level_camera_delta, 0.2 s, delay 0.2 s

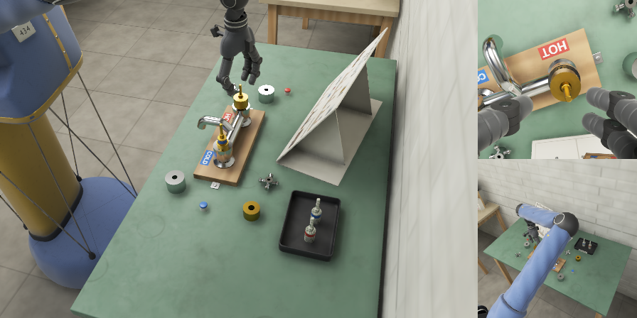R -24 714 994, 1 100 0, 65 -1 76, 54, tips 0 -37 177, 15 39 178, -15 38 179. Base. Camera 894, -3 72 69, 100 3 0

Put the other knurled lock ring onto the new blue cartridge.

R508479409499463501497t500500500i500498501m500498500 B500500500
